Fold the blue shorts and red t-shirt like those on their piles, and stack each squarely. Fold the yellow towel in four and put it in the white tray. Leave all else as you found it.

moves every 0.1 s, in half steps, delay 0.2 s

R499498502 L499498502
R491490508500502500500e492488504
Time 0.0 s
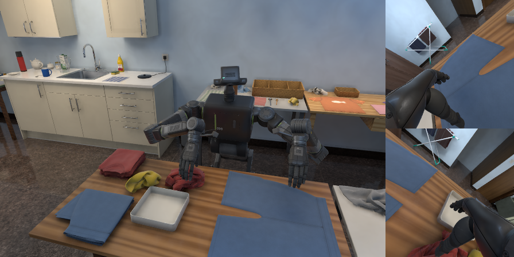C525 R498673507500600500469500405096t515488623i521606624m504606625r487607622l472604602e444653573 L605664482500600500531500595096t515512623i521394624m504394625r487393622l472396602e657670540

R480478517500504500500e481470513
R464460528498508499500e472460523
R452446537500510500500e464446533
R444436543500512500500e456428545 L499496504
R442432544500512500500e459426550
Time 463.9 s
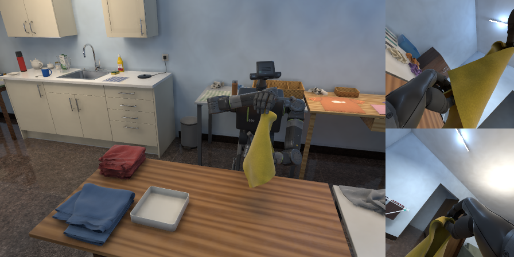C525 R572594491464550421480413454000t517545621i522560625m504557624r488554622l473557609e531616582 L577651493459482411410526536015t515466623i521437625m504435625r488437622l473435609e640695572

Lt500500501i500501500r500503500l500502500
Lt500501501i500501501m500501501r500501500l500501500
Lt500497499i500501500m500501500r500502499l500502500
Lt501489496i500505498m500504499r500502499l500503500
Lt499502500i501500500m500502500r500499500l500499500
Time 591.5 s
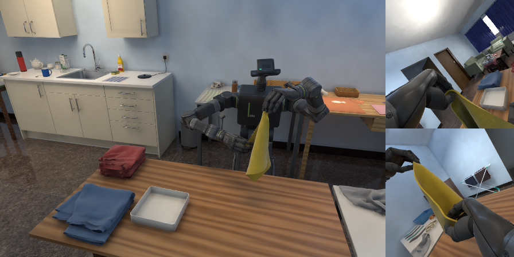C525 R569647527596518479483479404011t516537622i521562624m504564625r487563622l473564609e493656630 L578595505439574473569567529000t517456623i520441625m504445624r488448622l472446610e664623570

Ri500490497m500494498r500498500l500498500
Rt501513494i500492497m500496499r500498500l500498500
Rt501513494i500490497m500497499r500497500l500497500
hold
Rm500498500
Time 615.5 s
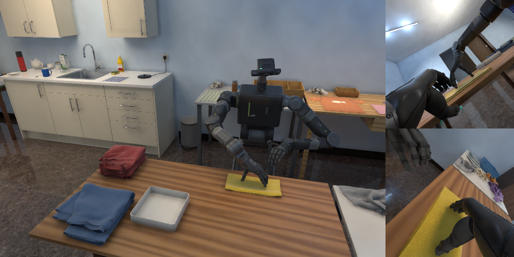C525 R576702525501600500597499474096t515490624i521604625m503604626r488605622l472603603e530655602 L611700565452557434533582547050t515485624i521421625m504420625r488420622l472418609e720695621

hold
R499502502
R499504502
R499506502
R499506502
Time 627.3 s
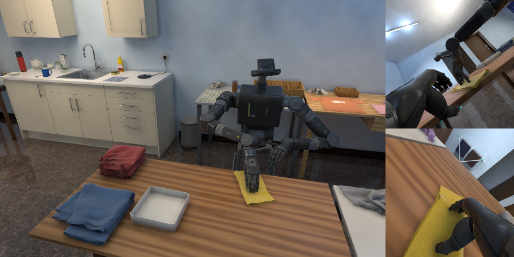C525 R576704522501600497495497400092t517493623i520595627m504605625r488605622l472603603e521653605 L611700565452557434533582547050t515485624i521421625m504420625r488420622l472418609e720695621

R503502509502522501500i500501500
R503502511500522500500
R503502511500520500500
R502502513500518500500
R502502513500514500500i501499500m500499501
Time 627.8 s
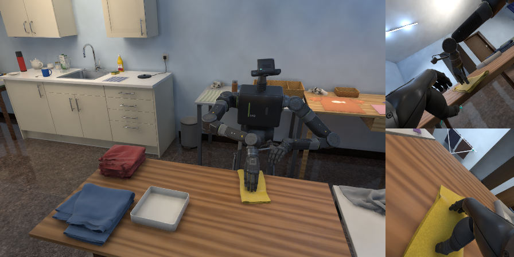C525 R577704524500600497478497402093t517494623i520597627m504605625r488605622l472603603e524653604 L611700565452557434533582547050t515485624i521421625m504420625r488420622l472418609e720695621

R501502515502510501500e504494499
R501502515i501500500
R503502511m500498500
hold
Ri499499500
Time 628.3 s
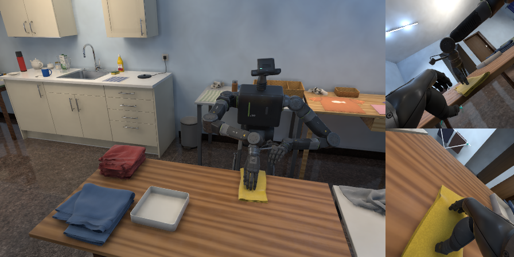C525 R577704526500600498471498404093t518494623i521598626m504605626r488605622l472603603e524653604 L611700565452557434533582547050t515485624i521421625m504420625r488420622l472418609e720695621

R499502504m500498500
hold
Ri500498500
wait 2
Ri500498501
Rt500499500i499497501m500499500
hold
Rt499500500
hold
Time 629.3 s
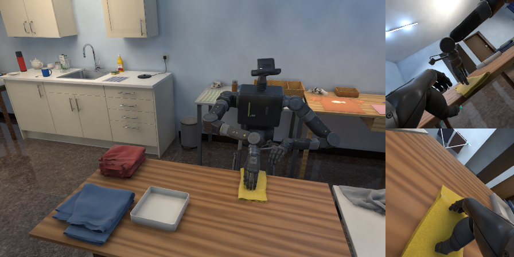C525 R578704526500600498471498404091t517494623i520596627m504604625r488605622l472603603e524653604 L611700565452557434533582547050t515485624i521421625m504420625r488420622l472418609e720695621

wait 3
Ri501498500
hold
Rm501500500
hold
Ri500498501
Ri500497501
R499502504500500500500m500501500
Ri500498500
hold
Rt499500500i500499500
hold
Rm499501500
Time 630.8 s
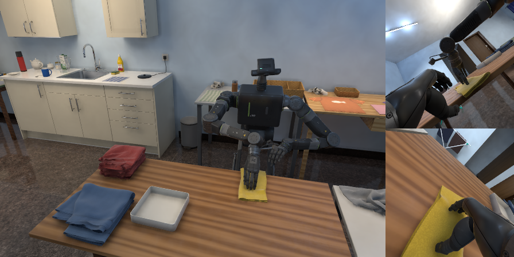C525 R578704526500600498471498404091t517494623i520595626m504604625r488605622l472603603e524653604 L611700565452557434533582547050t515485624i521421625m504420625r488420622l472418609e720695621

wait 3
Ri499498500
hold
hold
Rt499500500i500498501
Ri500497501
Ri500498501
hold
Ri501499500m501500500
Ri501500500
hold
Ri500501500
hold
Ri500502499
hold
Ri500503499
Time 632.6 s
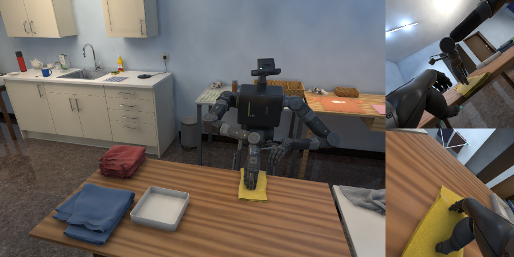C525 R578704526500600497471497404091t517494623i521595627m504605625r488605622l472603603e524653604 L611700565452557434533582547050t515485624i521421625m504420625r488420622l472418609e720695621

hold
Ri500501500
Rm499500500
Ri500499500
hold
Ri500499500
Rt499500500i500498501
hold
Ri500497501
hold
Ri500499500m500499501
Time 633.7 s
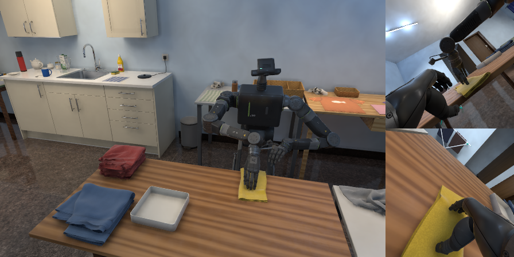C525 R578704526500600498471498404091t517494623i521596627m504605625r488605622l472603603e524653604 L611700565452557434533582547050t515485624i521421625m504420625r488420622l472418609e720695621

hold
hold
hold
Ri501500500
Rm501499500
hold
hold
Rm500500499
Ri499500500
hold
hold
Rt499500500m500499500
hold
hold
hold
Rm500499501
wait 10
Ri501500500
hold
hold
Rm499500500
hold
hold
R498502506500502500500
R498502506500504500500i499500500
R498502508500506500500
R499502508500508500500m500499500
R499502510500510500500
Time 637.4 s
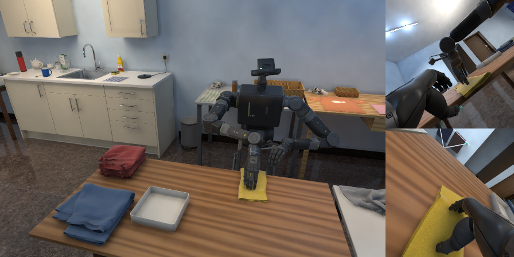C525 R578704527500600497470497405091t516494624i521597626m504605625r488605622l472603603e525653604 L611700565452557434533582547050t515485624i521421625m504420625r488420622l472418609e720695621

R499502510500510500500
R499502510502508501500i500499500
R499502508502506501500
Rm501499500
hold
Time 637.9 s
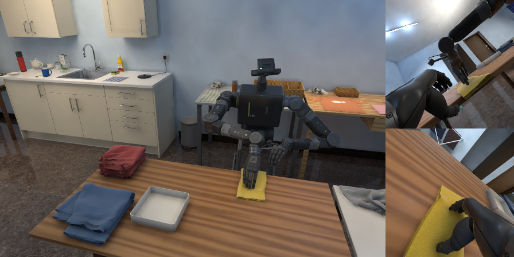C525 R578704528499600498463498407091t515495624i520597626m504604625r488605622l472603603e526653603 L611700565452557434533582547050t515485624i521421625m504420625r488420622l472418609e720695621

Rt501499500i500498501
hold
hold
Rt502499500
Ri500500499
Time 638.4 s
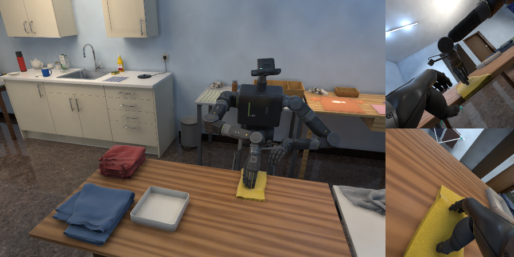C525 R578704528499600498462498407091t515494624i521596627m504604625r488605622l472603603e526653603 L611700565452557434533582547050t515485624i521421625m504420625r488420622l472418609e720695621

hold
Ri500501499
Ri500501500m499500500
R501498504i500499500
R501492504
R499482504t502499499
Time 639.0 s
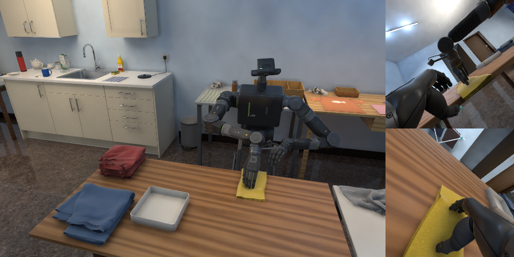C525 R578704528499600498462498407092t516494624i521597626m504604625r488605622l472603603e526653603 L611700565452557434533582547050t515485624i521421625m504420625r488420622l472418609e720695621

R499472504498500499500t501503501i500495502m500496500r500496500l500498501
R497464510494496500500t499499500i500504500m500499500r500499500l500499500
R495460517489492503500t498500501i500504499m500496500r500496500l500498501
R491456529481488507500t498498500i500505498m500499500r500499500
R492454539476484509500t499502500i500502499m500498500l500502499e453478521
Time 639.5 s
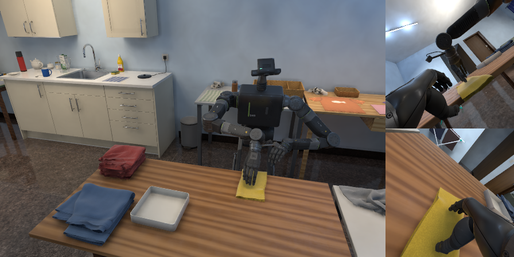C525 R577698530499600494465494407091t516494624i521598626m504602625r488603622l472601604e523650604 L611700565452557434533582547050t515485624i521421625m504420625r488420622l472418609e720695621

R491458548472482508500t499505501r500497500l500498501
R491466549470480507500t499509502i500497501m500498501r500494500l500495502
R487480553469482505500t499503500i500496500m500496500r500497500l500501500
R487488555469482505500t500505500i500497500m500498500r500496500l500498501
R488496557470482503500t500496499i500501500r500499500l500496502
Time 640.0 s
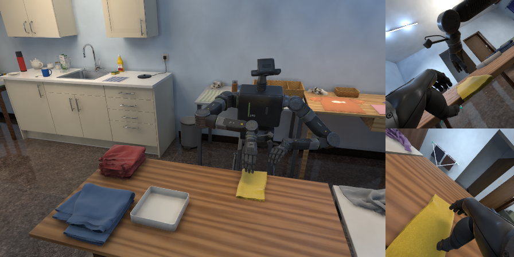C525 R575688540494595470480469407083t515500625i521597626m504599626r488597622l472598605e510648611 L611700565452557434533582546050t515485624i521421625m504420625r488420622l472418609e720695621

R488498557468482502500t500502500i500497500m500495500r500495500e450516545
R488500559468482502500t500503500r500495500l500495502
R488500559468482502500t500505500i500494500m500494500l501494502
R488504557470482503500m500495500r500495500l501494502
R488508557470482503500t500503500i500495500m500495500r500495500l500494502
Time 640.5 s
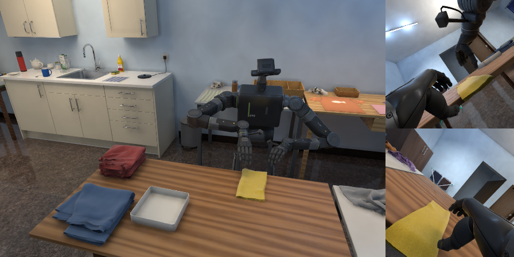C525 R572687553499583444495444417075t515503625i521593626m504593625r488591622l472593608e498653623 L611700565452557434533582547050t515485624i521421625m504420625r488420622l472418609e720695621

R490518558470484501500t500503500i500492500m500495500r500495500l500495501e468534555
R492528558473486500500t500504500i500496500m500495500r500495500l500496500
R495536557473488498500i500497500m500495500r500495500l500496500
R493540554476490497500t500504500i500497500m500495500r500495500l500497500
R495536549480490498500m500495500r500496500
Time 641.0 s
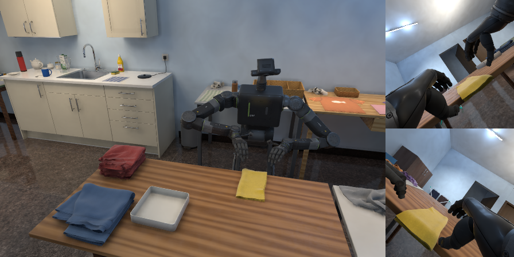C525 R570692566506567426505425434063t515507625i521586626m504585625r488584622l473584609e490663637 L611700565452557434533582547050t515485624i521421625m504420625r488420622l472418609e720695621

R498528539484492499500t500503500i500497500m500496500e492522531
R500514521490494499500t500503500i500496500l500499500
R499506508t500504500
Rt500500499i500500499
Rt500507499i500497499m500498499
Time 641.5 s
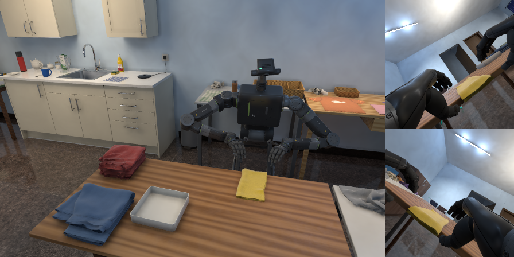C525 R570698574512557419508418443053t515512625i521580626m504580625r488580622l473582609e488668644 L611700565452557434533582546050t515485624i521421625m504420625r488420622l472418609e720695621

Rt500501500i500499500m500499500
Rt500501500
hold
R501498498m500501500
hold
hold
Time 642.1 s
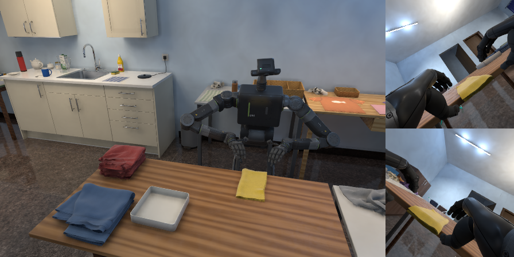C525 R570698574512557419508418443050t515514624i521579626m504579625r488580622l473582609e488668644 L611700565452557434533582546050t515485624i521421625m504420625r488420622l472418609e720695621

hold
R503504497496500499500i500501500l500501500 L494504498497500501500t500501500i500499500
R506512494494500500500t500499500i500502500m500501500r500501500l500502500 L487510496497500503500t500502500i500498500m500499500r500499500l500499500
R508522488492500499500 L479518493494500505500
R509528484490500499500t500498500i500502500m500502500r500502500l500502500 L474522490492500506500t500502500i500498500m500498500r500498500l500498500
R510532480488502498500 L472524489489500507500
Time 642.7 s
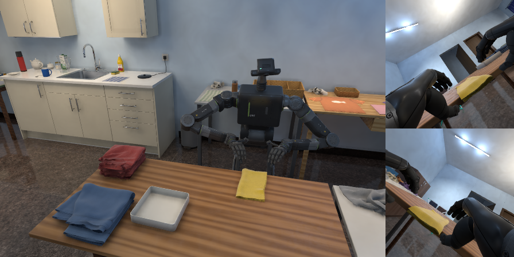C525 R571700573512555418508417445051t515514624i521580626m504580625r488580622l473583609e490670643 L609701564451556433532583545051t515486624i521420625m504420625r488420622l472417609e718698622

R510530480488502498500t500498500r500502500 L472524489489500507500t500502500m500498500r500498500
R508526482490500499500i500501500m500501500e521520481 L473522487491500508500i500499500
R506520481490500499500 L475518486492500506500
R504516480492500499500 L478512483494500505500
R504512480492500498500 L483508482494500505500
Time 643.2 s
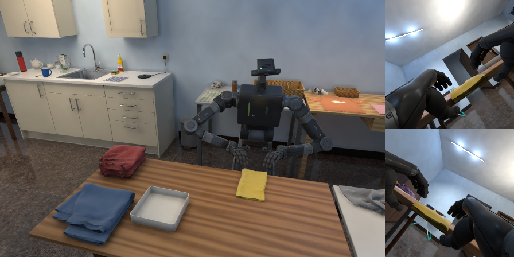C525 R573707568512547413507412453055t515512624i521582626m504582625r488583622l472585609e495676639 L602707561448547429527588538056t515489624i521418625m504418625r488417622l472416609e709705624

R504506480494500498500 L485504483494500505500
R502504480496500499500 L486504483
R500500481 L491500482
R499498483 L493498483
R499496485 L495498484e492496485
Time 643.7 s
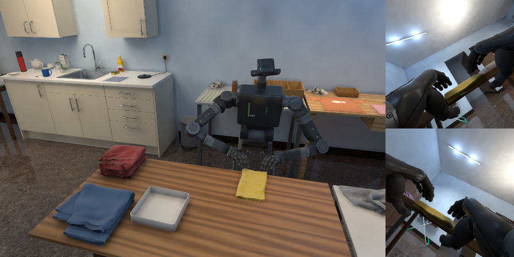C525 R574710562513542410505409458056t515512624i521582626m504582625r488583622l472585609e498679637 L597709556447542427524591535056t515489624i521418625m504418625r488417622l472416609e704708622

R499496485 L494498486
R500498487 L495496488
R501498492 L496498492
hold
hold
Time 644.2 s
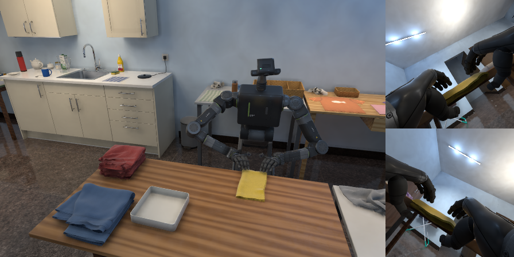C525 R573709558513542410505409458056t515512624i521582626m504582625r488583622l472585609e499678636 L596709552447543427524590535056t515489624i521418625m504418625r488417622l472416609e703707620

R499498502
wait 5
R501498503
hold
hold
R500494500t500503500i500499500r500498500l500498500 L501494498t500498500i500501500r500502500l500502500
R499492497t501508500i500496500m500498500r500495500l500495500 L499492496t501491500i500504500m500502500r500505500l500504500
R499492497t500504500m500495500l500496500 L501492498t500495500i500505500m500505500
R500494500t500506500m500498500r500495500l500495500 Lt500494500m500502500r500505500l500505500
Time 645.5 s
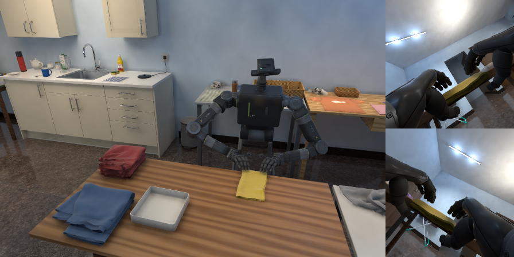C525 R573709558513542410505409458054t515513624i521582626m504582625r488582622l472583609e498678636 L596709551447543427524590535055t515488624i521418625m504418625r488418622l472417609e703707619

R501494503t500501500i500498500m500499500r500498500l500499500 L503494505t500499500m500501500r500502500
R501492504t500503500i500495500m500495500r500495500l500496500 Lt500496500i500505500m500505500r500505500l500505500
Rt500502500i500495500m500495500l500497500 L501494503m500505500
R501494504t500504500i500494500m500495500r500495500l500496500 L501494503t500496500i500505500m500505500r500505500l500504500
R501494504i500496500m500495500l500496500 L503494503t500497500i500504500m500505500
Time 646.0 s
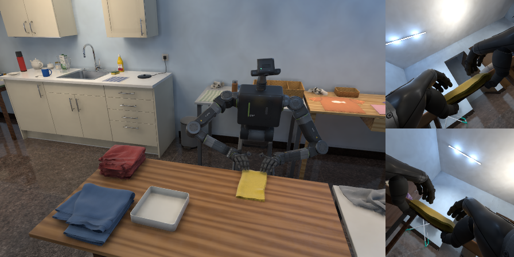C525 R573708558513542410505409458042t515519624i521576626m504577625r488575622l472577609e498677636 L596708552447543427524590535042t515481625i521425625m504423625r488425622l472424609e703707619

Rt500503500m500499500r500495500l500494500 L503494505i500502500m500501500r500504500l500504500
R499494504t500511498i500493498m500497499r500495500l500494500 Lt500489498i500506499m500503500r500504500l500504500
R499494504t500503500i500495500m500496500l500497500 L501494504t500496500i500504500m500504500r500505500l500505500
R501494504t500503500r500497500l500498500 L503494503t500496500i500504500
R501494504t500500501i500498501m500496501r500496500l500496500 L503494503t500499501i500503501m500505500r500504500l501505500
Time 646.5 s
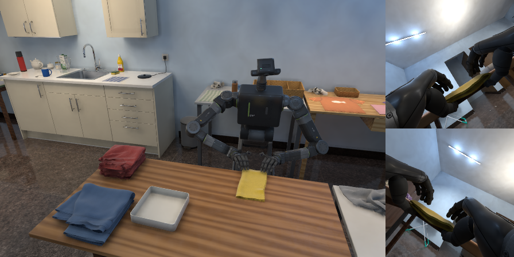C525 R573707558513542410505409458028t515527624i521568625m504572625r488568622l472570609e497677636 L596707552447543427524590535028t515473624i521432625m504428625r488431622l472429609e703707620

R501494504t500502500i500497500m500495500 L503494503t500497500i500504500m500505500
Rt500503500i500495500m500495500r500496500l500495500 Lt500496500i500505500m500505500r500505500l500505500
R501494504t500504500m500495500 L501494504t500496500i500504500m500505500
Ri500495500m500495500r500496500l500496500e499494496 Lt500498500i500502500m500501500r500505500l500504500
R499494504t500503500m500495500 L503494505t501490497i500506498m500503499r500505500l500504500
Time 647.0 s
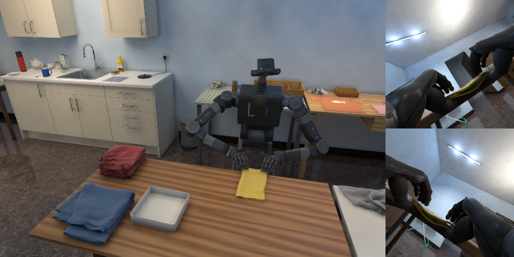C525 R573706559513542410505409458019t515529624i521562626m504564625r488563622l472565609e497677636 L597706552447543427524590535017t515469624i521438625m504436625r488437622l472436609e704707620

R499494504t500504500 Lt500497500i500503500m500504500r500502500l500502500
Lt500493498i500504499m500502499r500503500l500503500
Rt500508498i500494498m500498499r500494500l500494500 Lt501487496i499507498m500503499
Rt501516494i500489496m500495498r500493500l500493500 Lt502479491i499512495m500505497r500504500l500504500
Rt502522491i500486495m500493497 Lt502480491m500506498
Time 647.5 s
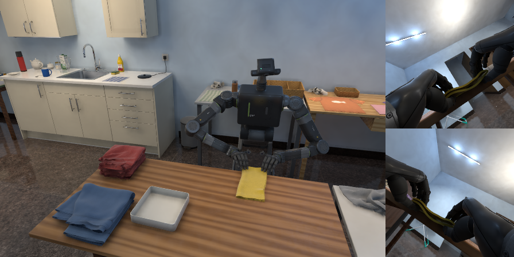C525 R573705559513542410505409458009t516534624i521558625m504559625r488559622l472561609e497676636 L597705553447543427524590535006t516463623i521442625m504440625r488443622l472440609e704707620

Lt502482492i500512496
Rr500498500l501498500
Rt501520491i498487495m501495498 Lt502482492i500513496
Ri498486495r500498500l500498500 Lt502481492m500505499r500501500l500501500
hold
Rt502520491m500495498 Li498513495l500502500
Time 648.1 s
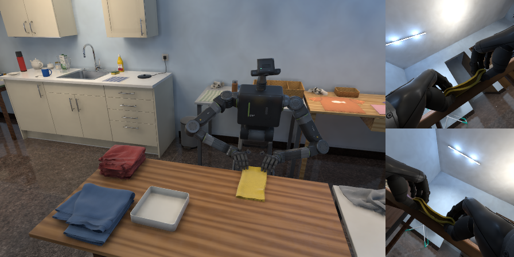C525 R573705559513542410505409458001t516539623i521555625m504554624r488551622l472553610e497676636 L597705553447542427524591535001t516459623i522443625m504443624r488446622l472444609e704707620

Rt502521491i499486494r500499500l500499500 Lt501480491i498514495m501505498r500502500
Ri499485494m500494498
hold
Rr500499500 Lt502479491m500505498
Rt502522491l500499500 Li499515494
Lm500506498l500501500
hold
Ri498484494r500499500
Rt501522490m501494497
R501492498l500499500 L501490498r500501500
R499480496504500501500t502523490 L499480497503500499500
R498464493506500502500 L498464493505500497500
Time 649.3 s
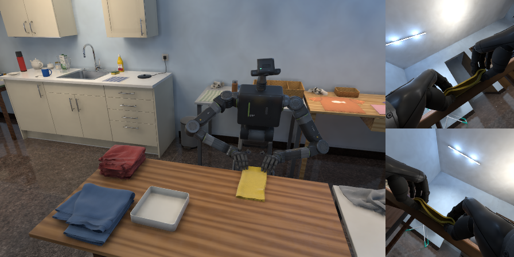C525 R573705559513542410505409458000t516539623i520555626m504553624r488548622l472551610e497676636 L597705553447543427524590535001t516459623i521443626m504444625r488449622l472447609e704707620

R497450491508500502500 L498450493506500494500
R498442487510500501500e486460491 L497442491508500494500
R498438487512500502500e487454489 L497438489508500494500
R498436487512500502500e486452491 L497436489508500494500
R497432489510500503500e487452494 L497432489509502492500
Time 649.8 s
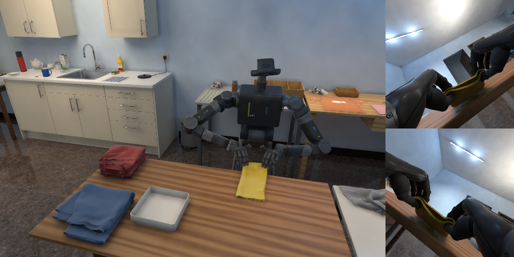C525 R572694556512549414506413451000t516539623i520555626m504553624r488548622l472550610e493668635 L596694551448549430528587540001t516459623i521443626m504444625r488449622l472447609e704703612

R497430489510500503500e490450493 L497430489509502492500
R497428489508500501500e490450493 L497428489508500494500
R498430487508500501500e492448491 L497430489508500494500
R498430487510500501500 L498430487508500494500
R496430486510500501500 L499430485508500494500
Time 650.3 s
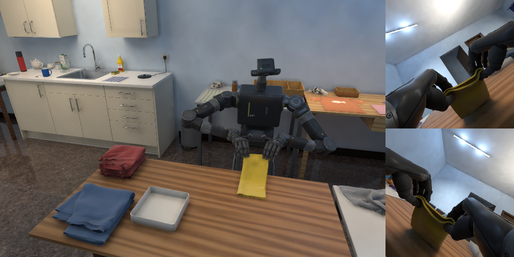C525 R571678553512556418507417444000t516539624i520555626m504553624r488548622l472550610e491655633 L595678547451557434533582546001t516459623i521443625m504444625r488449622l472447609e703692598

R495434488510500501500 L498434487508500496500e486450452
R495438488508500502500 L497438489506500495500e487450456
R497440489508500502500 L497442489506500495500
R497446489506500502500e501452498 L497444489506500495500
R497448489506500500500m500494498 L498448487506500495500
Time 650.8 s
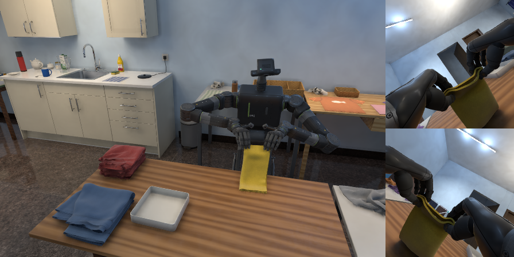C525 R570662549511563423509422438000t516538624i520555626m504553624r488548622l472550610e490643632 L595662544454563438537578551000t516459623i521443625m504444625r488449622l472447609e700680587

R497450489506500502500 L498448487506500495500
R497450489506500502500 L499450489506500495500
R497450491506500502500t502524490i500484494r500499500 L499450491
R496452492506500500500 L498452493503500497500
R499454496m501494497e503462503 L500454494
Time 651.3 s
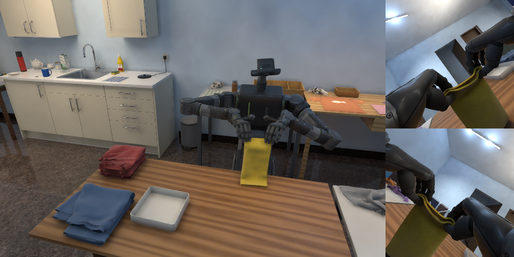C525 R570650546511567427509426434000t516538624i521554626m504552625r488548622l472550610e490633632 L594650540456567441539574555000t516459623i521443625m504444625r488449622l472447609e696670580

R499454497502500501500t501525489i497484493l501499500 L501454496503500499500
R501456498502500501500 L501458498
R500458500502500501500 L500458500503500499500e492466487
R500458500502500501500 L501458498e493464487
R500458500502500501500 L501456498
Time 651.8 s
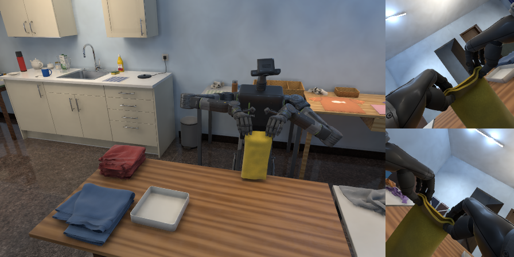C525 R569640545511569429509428431000t518538624i523554626m504551624r488547622l473549610e491625633 L594640539457569442540572556000t516459623i521443625m504444625r488449622l472447609e694663576

R500464500502500501500 L500464500501500498500
R500470500502500501500 L502470501
R500482500 L502482501
R499490502
hold
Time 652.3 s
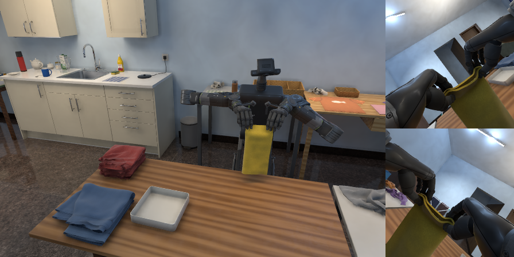C525 R569632545511570430510429430000t518538624i523554626m504551624r488547622l473549610e492620634 L594632539458570443541571557000t516459623i521443625m504444625r488449622l472447609e692657574

hold
hold
hold
hold
hold
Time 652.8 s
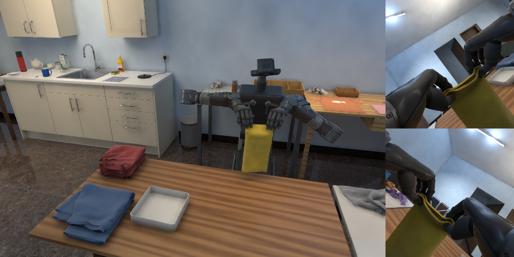C525 R569632545511570430510429430000t518538624i523554626m504551624r488547622l473549610e492620634 L594632539458570443541571557000t516459623i521443625m504444625r488449622l472447609e692657574

hold
hold
hold
hold
hold
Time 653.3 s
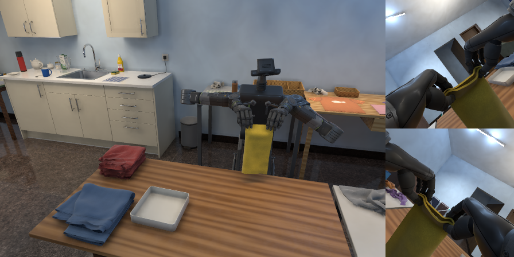C525 R569632545510570430510429430000t518538624i523554626m504551624r488547622l473549610e492620634 L594632539458570443541571557000t516459623i521443625m504444625r488449622l472447609e692657574

hold
hold
hold
hold
hold
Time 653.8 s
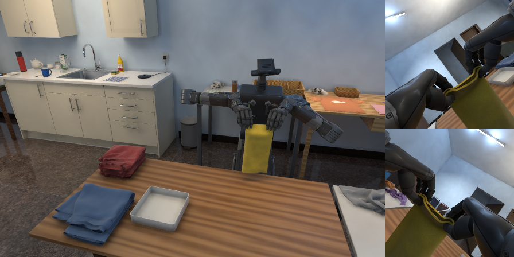C525 R569632545510570430510429430000t518538624i523554626m504551624r488547622l473549610e492620634 L594632539458570443541571557000t516459623i521443625m504444625r488449622l472447609e692657574

hold
hold
hold
hold
hold
